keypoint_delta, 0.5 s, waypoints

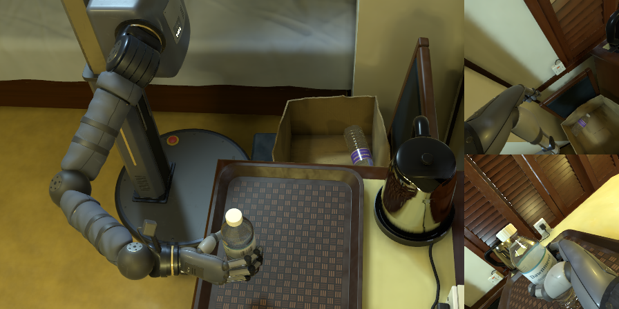R -97 1125 604, 75 22 62, 65 -5 -76, 56, tips 17 11 124, 21 81 125, 4 82 125, -13 84 121, -28 90 109. L 146 993 1186, 0 100 0, -99 0 13, 96, tips 15 12 123, 21 -106 124, 4 -106 125, -13 -107 122, -28 -104 102. Camera 2189, -9 81 59, 99 11 0

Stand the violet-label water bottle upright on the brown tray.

R479489484480501523521498475t499484500i500515500m500517500r500514500l500510495 L500500500
